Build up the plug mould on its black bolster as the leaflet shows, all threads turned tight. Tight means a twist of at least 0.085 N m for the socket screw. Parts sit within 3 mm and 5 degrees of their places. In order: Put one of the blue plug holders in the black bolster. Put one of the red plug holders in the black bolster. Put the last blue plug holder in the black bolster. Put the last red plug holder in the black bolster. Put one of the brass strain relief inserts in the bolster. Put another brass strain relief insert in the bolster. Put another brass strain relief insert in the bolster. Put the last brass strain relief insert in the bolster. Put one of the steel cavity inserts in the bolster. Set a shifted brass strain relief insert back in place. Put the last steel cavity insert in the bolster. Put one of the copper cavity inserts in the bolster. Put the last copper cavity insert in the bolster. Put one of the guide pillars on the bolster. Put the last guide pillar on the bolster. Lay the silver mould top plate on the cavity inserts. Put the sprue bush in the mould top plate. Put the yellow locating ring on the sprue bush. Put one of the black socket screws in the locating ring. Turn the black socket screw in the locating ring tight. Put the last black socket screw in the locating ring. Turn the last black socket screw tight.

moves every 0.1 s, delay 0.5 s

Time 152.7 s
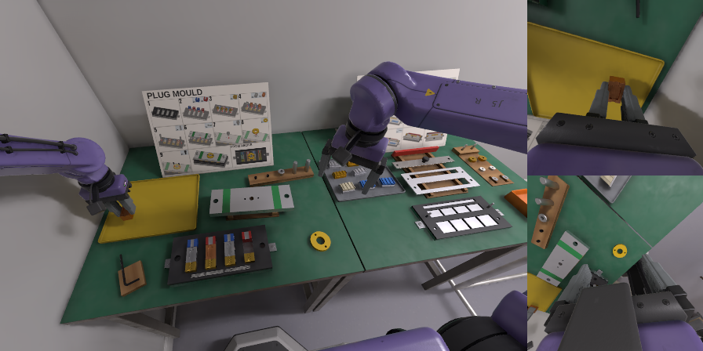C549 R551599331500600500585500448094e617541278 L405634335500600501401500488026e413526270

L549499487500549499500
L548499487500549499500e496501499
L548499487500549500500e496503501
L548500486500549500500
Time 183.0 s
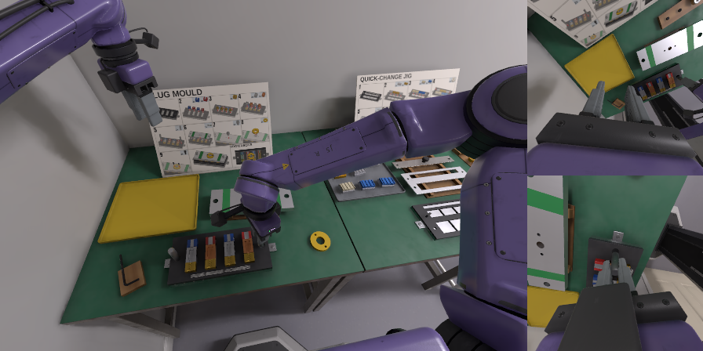C549 R502630311500600500551500414015e576537304 L437573358500600501585500447038e413538280

R502506500
R501507500
R500507500
R500507500
R500507500
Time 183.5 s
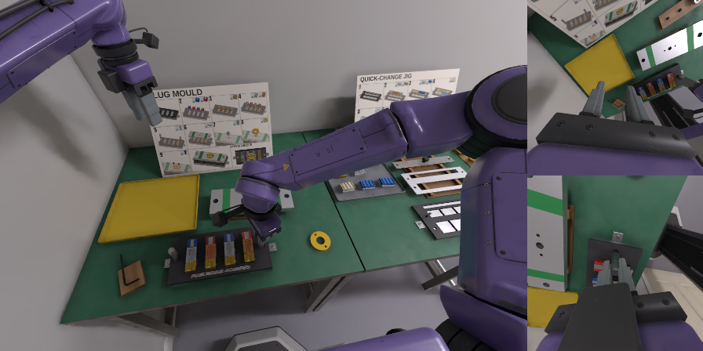C549 R502631311500600500551500414015e577538304 L437573358500600501585500447038e413538280

R500507500
R500506500
hold
hold
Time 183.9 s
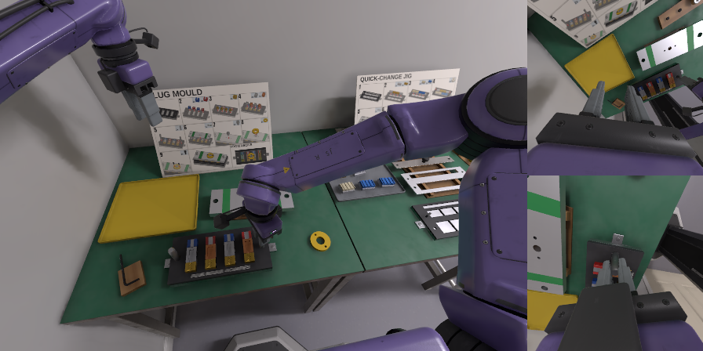C549 R503633311500600500551500414015e576539304 L437573358500600500585500447038e413538280

hold
hold
R500500500
hold
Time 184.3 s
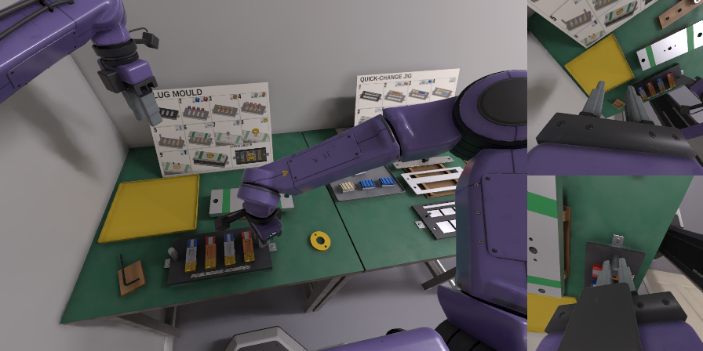C549 R503635311500600500551500414015e576539305 L437573358500600501585500447038e413538280

hold
L500500500
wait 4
R500500500500500500540
R500500500500500500540
R500500500500500500540
R500500500500500500539
hold
hold
hold
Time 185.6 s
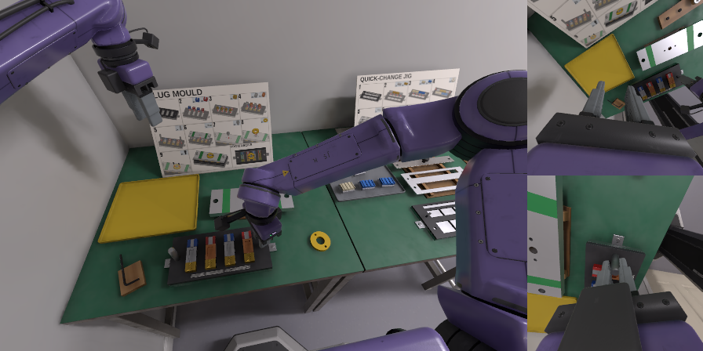C549 R503635311500600500551500414047e576539305 L437573358500600501585500447038e413538280

hold
R500497500
R500488500
R499479504500501500500
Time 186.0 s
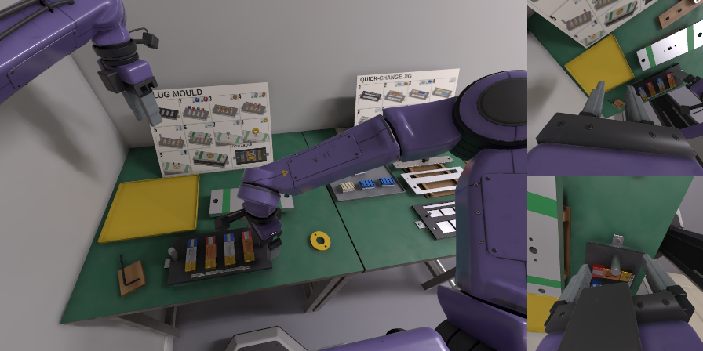C549 R503635311500600500551500414094e576539305 L437573358500600501585500447038e413538280

R495475519500507500500
R490477537500513500500
R486485555500520500500
R483493565500523500500
R483498571500525500500
R483502569500525500500
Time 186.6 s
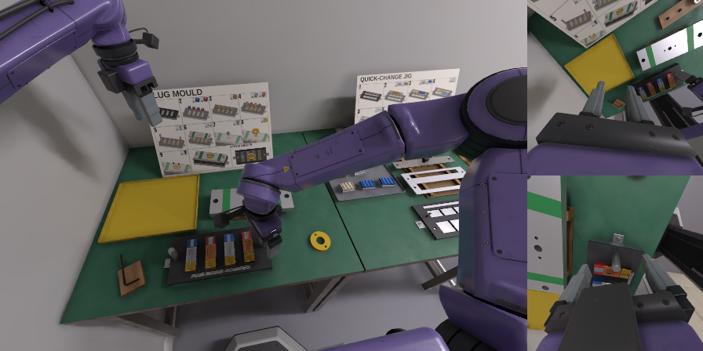C549 R502630312500600500550500413094e577538304 L437573358500600501585500447038e413538280

R486511559501521501500
R489522544501516501500
R493529526
R497529513501504500500
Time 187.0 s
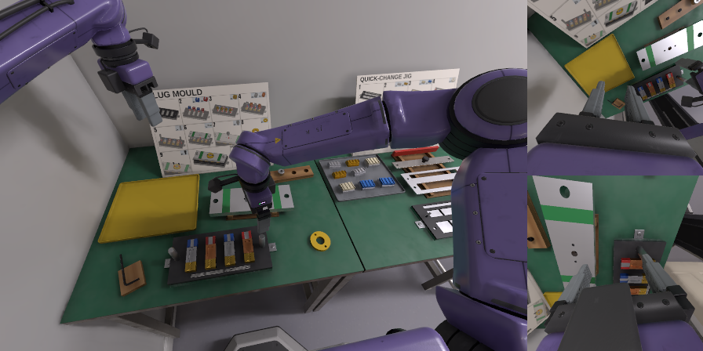C549 R498626331500600499528499404094e572540306 L437573358500600501585500447038e413538280

R499521504
hold
hold
hold
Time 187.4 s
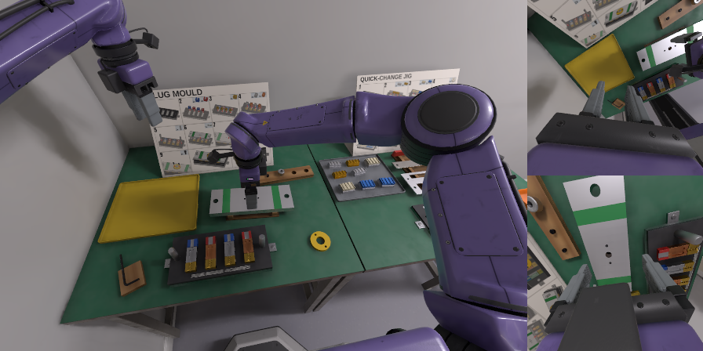C549 R494631347500600499508499400094e564547310 L437573358500600501585500447038e413538280

hold
hold
R501502501
R502504501
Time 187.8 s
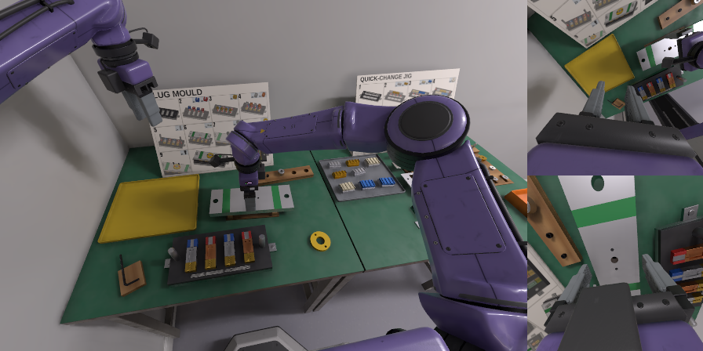C549 R494636348500600500507500400094e562550312 L437573358500600501585500447038e413538280

R503506501
R502506501
R502505501
R501504500
R500505500
R500506500
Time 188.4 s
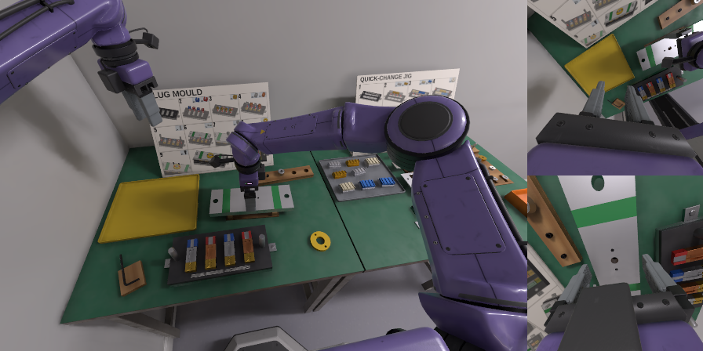C549 R494637349500600500508500400094e563551312 L437573358500600501585500447038e413538280

R500507500
R500508500
R500508500
R500508500
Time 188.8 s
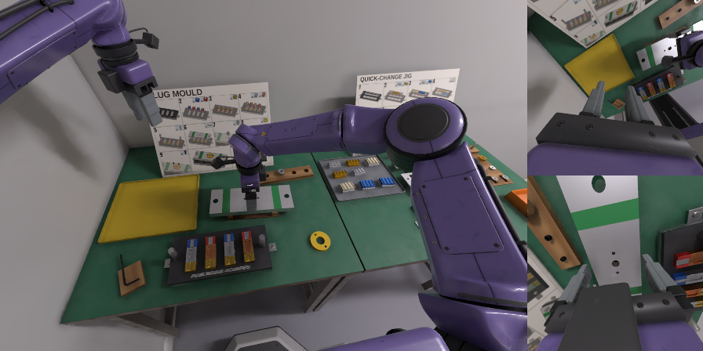C549 R495639349500600500508500400094e563551312 L437573358500600500585500447038e413538280

R500507500
R500507500
R500506500e497500500
R500505500
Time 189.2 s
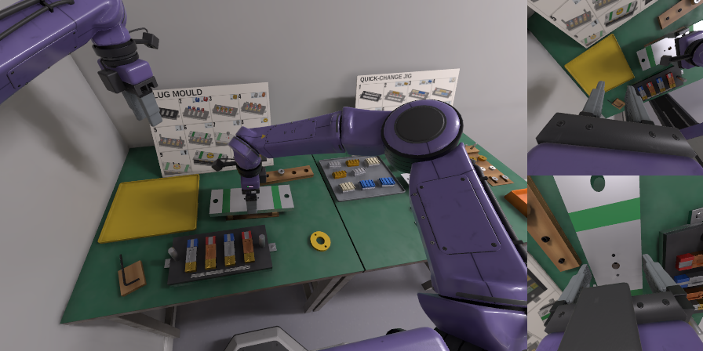C549 R494641349500600500508500400094e562553313 L437573358500600501585500447038e413538280

hold
hold
hold
R500500500500500500460
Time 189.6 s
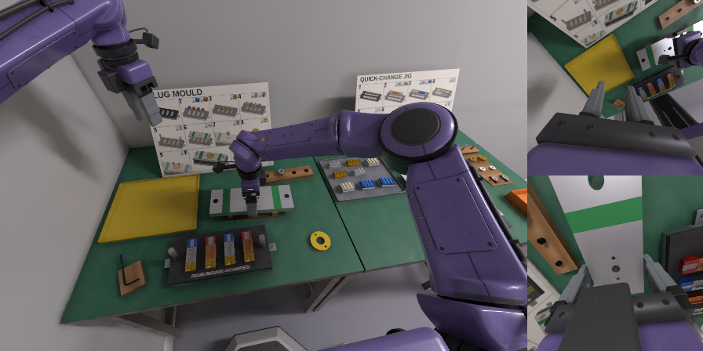C549 R494643349500600500508500400094e562554313 L437573358500600501585500447038e413538280

R500499499500500500460
R500499500500500500460
R500499500500500500490
R500499500500500500490
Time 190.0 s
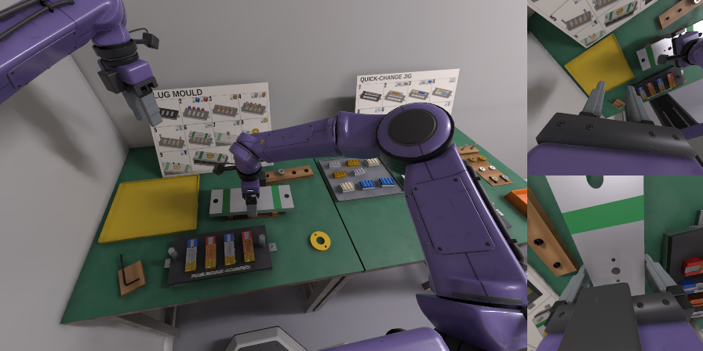C549 R494645349500600500508500400094e561554313 L437573358500600501585500447038e413538280

R500499500500500500490
R500498500
R500489500
R500478500
R500465500
R499455498
R496449491
R492451482501499500500
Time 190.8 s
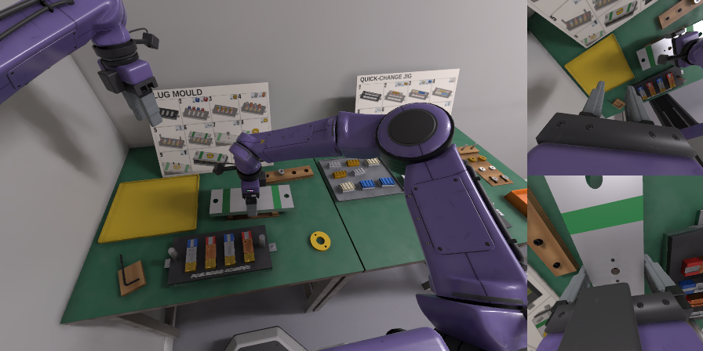C549 R494645349500600500508500400092e561554313 L437573358500600500585500447038e413538280

R484462464501498500500
R476477447500497500500
R470489433500497500500
R467494427500497500500
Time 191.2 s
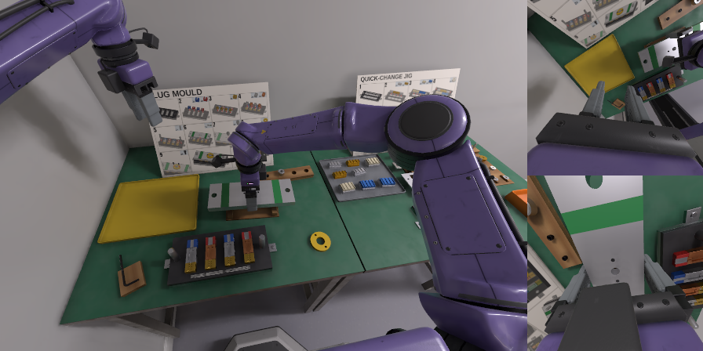C549 R494634348500600500508500400092e563548310 L437573358500600500585500447038e413538279

R466496427500496500500e477488491
R468497430e474490491
R474502442499497500500e476494493
R481506457e480499496
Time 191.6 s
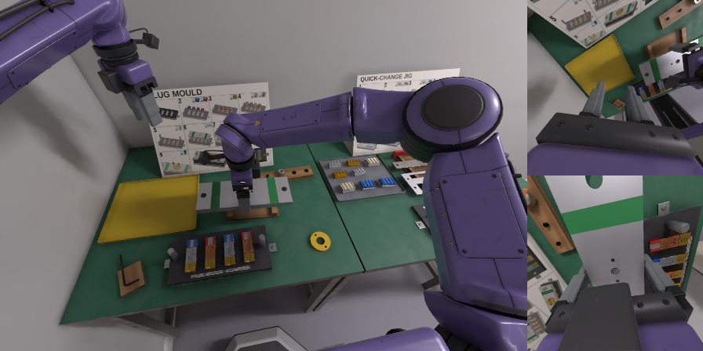C549 R486625332500600500510500400092e562542307 L437573358500600500585500447038e413538279

R490507475e487501499
R496504488500499501500e494501500
Re498500500
R500497499
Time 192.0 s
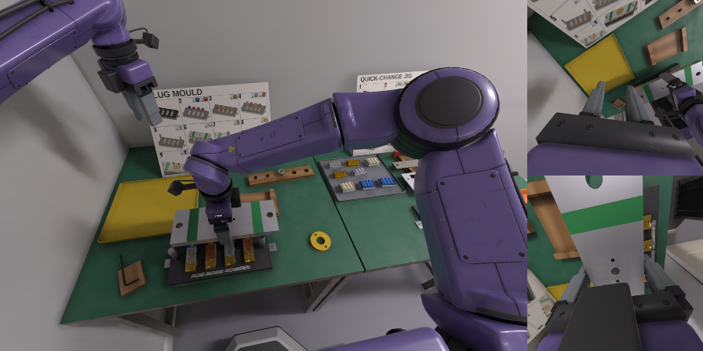C549 R477625313500600501513500401092e555538305 L437573358500600500585500447038e413538280

hold
hold
hold
hold
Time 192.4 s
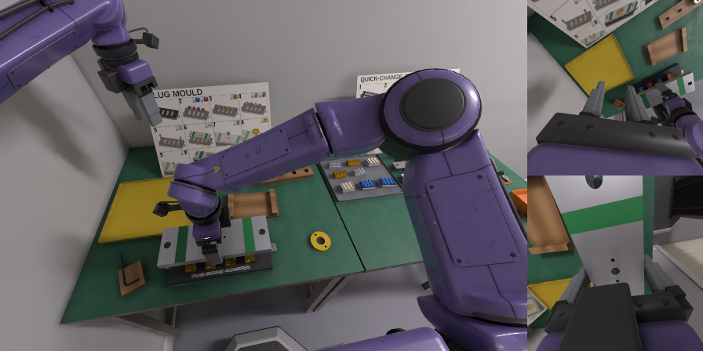C549 R475628306500600500514500401092e551539305 L437574358500600500585500447038e413538279

R501498499
R501499499
R500501499500501500500
R500502499
R500504499
R500504499
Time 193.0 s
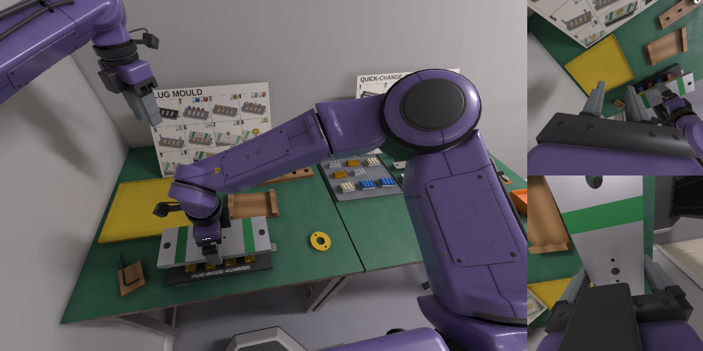C549 R474628307500600500514500401092e551539305 L437574358500600500585500447038e413538279

R501504499
R500504499
R500504499
R500504499
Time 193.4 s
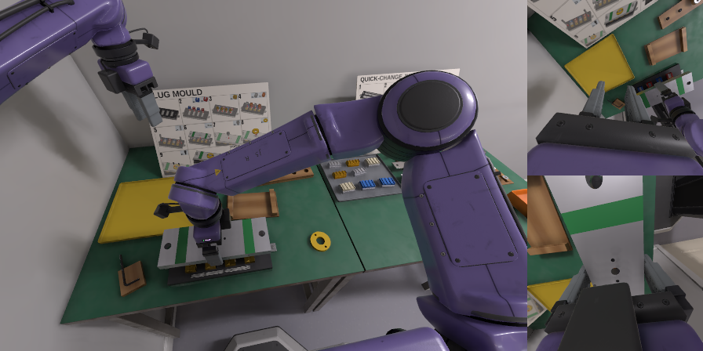C549 R474630307500600500513500401092e551540305 L437574358500600500585500447038e413538280

R500504500
R501504500
R501504499
R501504499
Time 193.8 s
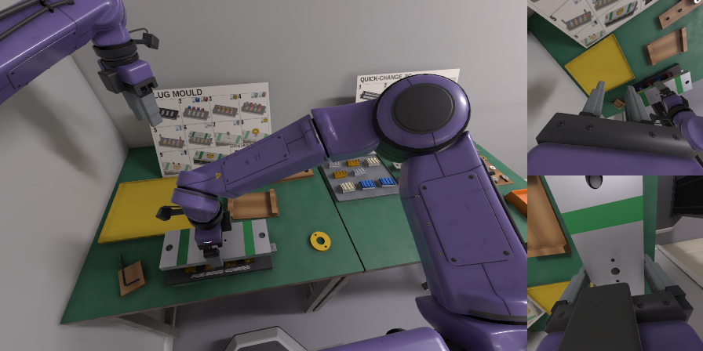C549 R474632307500600500513500401092e550541306 L437574358500600500585500447038e413538280

R500504499
R500504499
R500503499
R500503499
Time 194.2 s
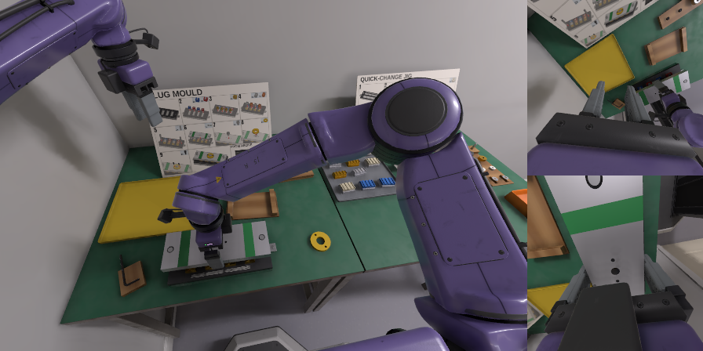C549 R474635307500600500513500401092e550542306 L437574358500600500585500447038e413538280

R500504499
R500504499
R500504499
R500504500
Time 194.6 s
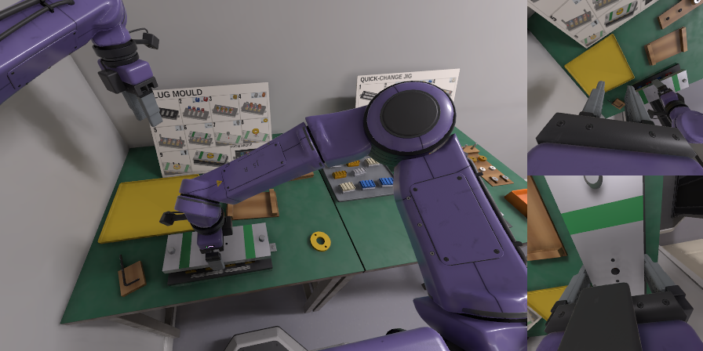C549 R474637307500600500513500401092e549543307 L437574358500600500585500447038e413538280

hold
hold
hold
hold
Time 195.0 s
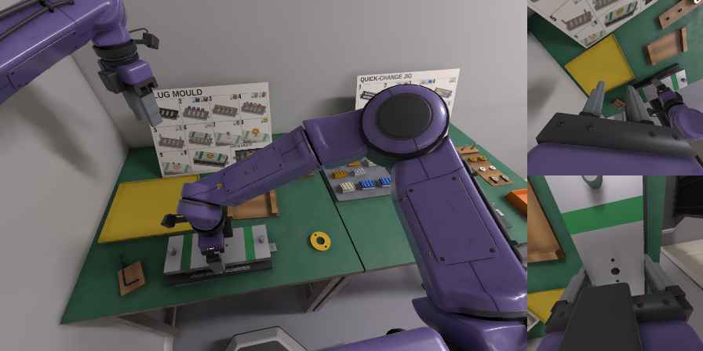C549 R474640306500600500514500401092e548545307 L437574358500600500585500447038e413538279

R500497500
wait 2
R500497500500500500500
R500496500
hold
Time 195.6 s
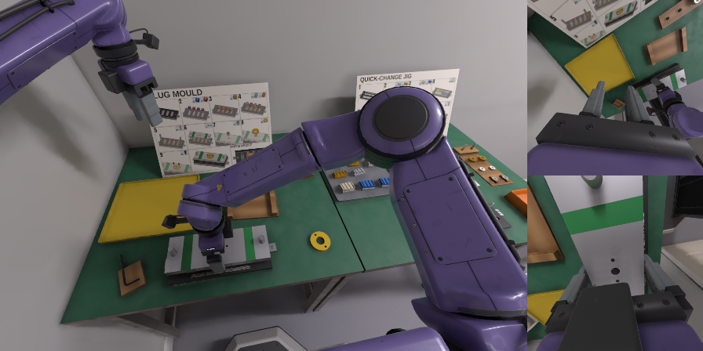C549 R474640307500600500514500401092e548545308 L437574358500600500585500447038e413538280

hold
hold
R500500499500500500510
hold
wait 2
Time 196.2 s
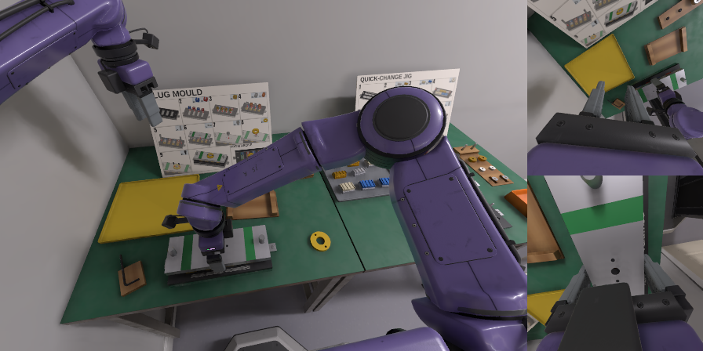C549 R474640307500600500514500401092e548545308 L437574358500600500585500447038e413538280

R501499500
R501489500
R502478502
R510472515
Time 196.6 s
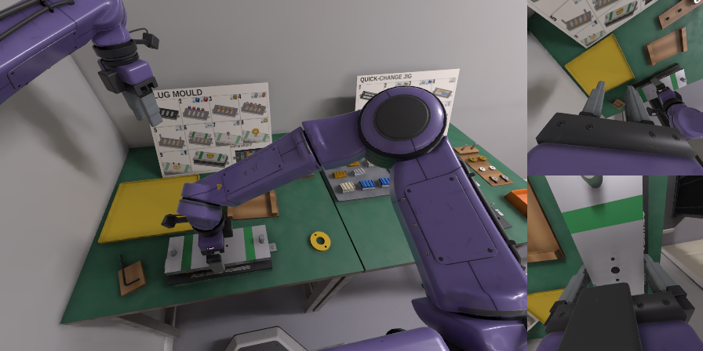C549 R474640307500600500514500401094e548545308 L437573358500600501585500447038e413538280

R519473531
R530481550
R537490561
R542497567
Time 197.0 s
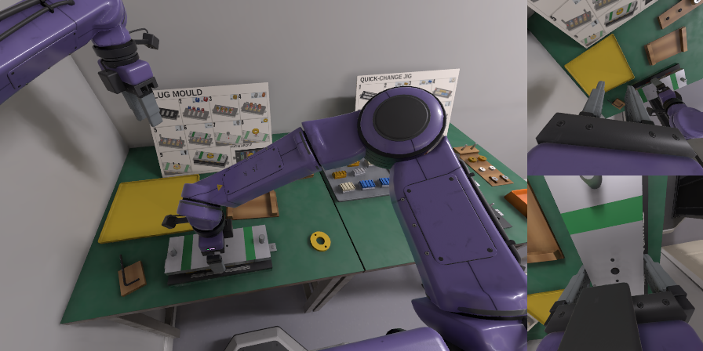C549 R474639307500600500514500401094e549544307 L437574358500600500585500447038e413538280

R543500569
R543500569
R543500569
R543500569
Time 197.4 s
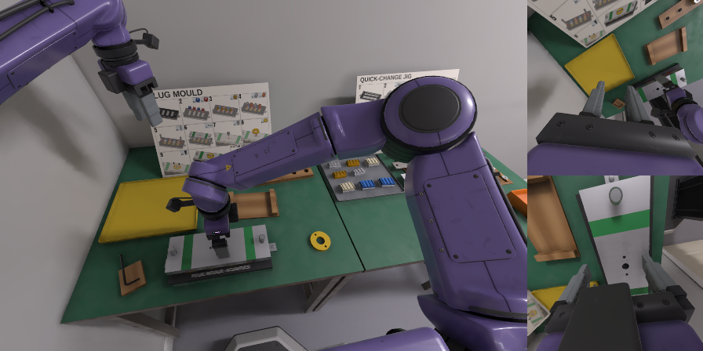C549 R481631317500600500514500401094e558542308 L437573358500600501585500447038e413538280

R543500569
R543500569
R542500568
R541503566
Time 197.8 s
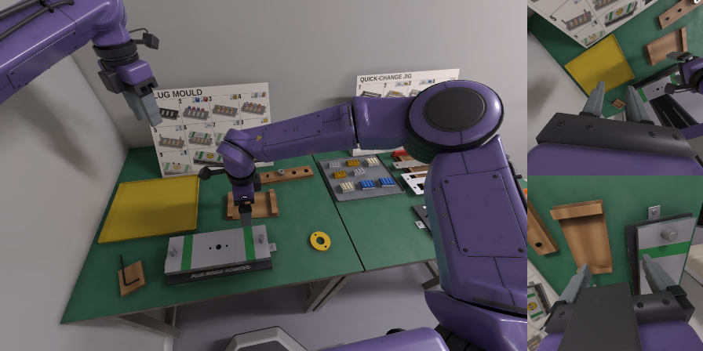C549 R496630341499600499514499401094e568545309 L437573358500600501585500447038e413538280

R538508561
R528517545
R516524526
R505521510
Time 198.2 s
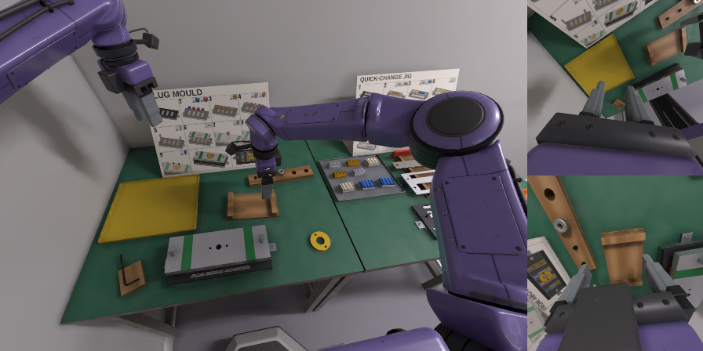C549 R508630360500600499514499401094e571550311 L437573358500600501585500447038e413538280

hold
hold
hold
R500500500501499500500
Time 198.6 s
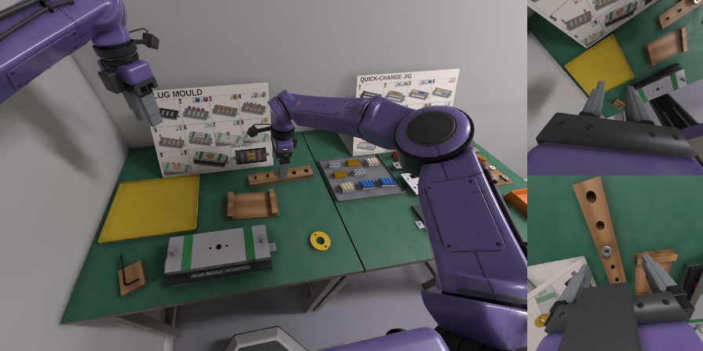C549 R520633378500600499514499401094e568558314 L437573358500600501585500447038e413538280

hold
hold
hold
R500499500500500500460
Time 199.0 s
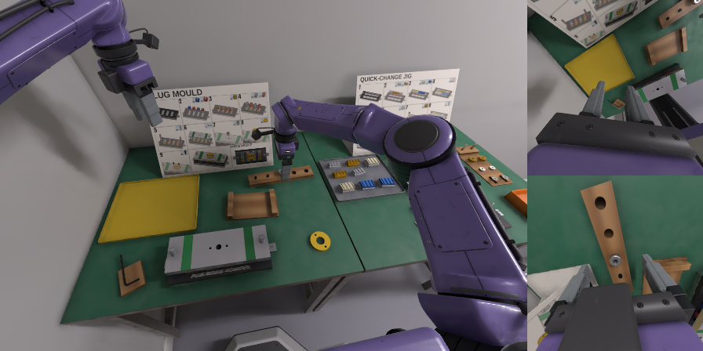C549 R521638380500600499514500401094e568560314 L437573358500600501585500447038e413538280

R500500500500500500460
R500500500500500500460
R500500499500500500484
hold
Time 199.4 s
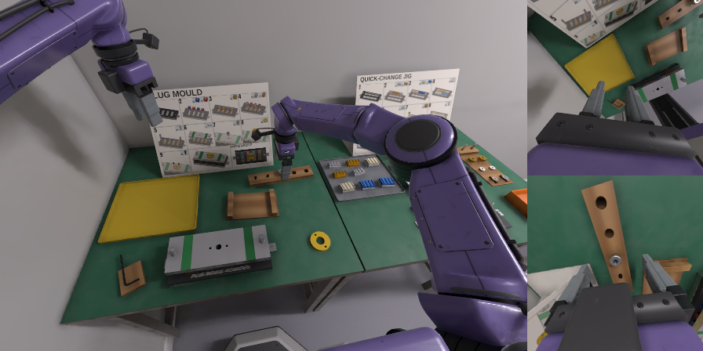C549 R521638380500600500515500401094e568560314 L437573358500600500585500447038e413538280

hold
hold
hold
R500503500
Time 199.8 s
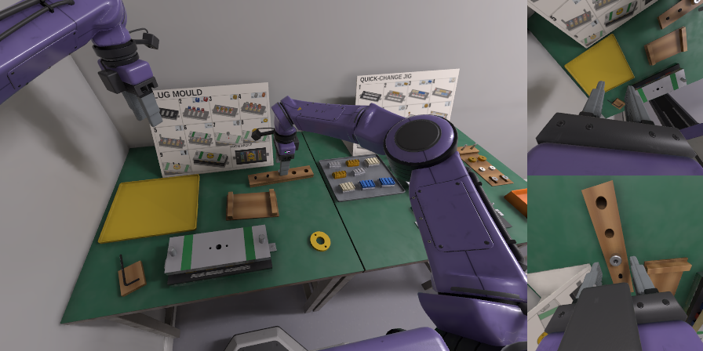C549 R521638380500600500515500401038e568560314 L437573358500600500585500447038e413538280

R500510500
R500516500
R500519500
R500516500
R500510500
hold
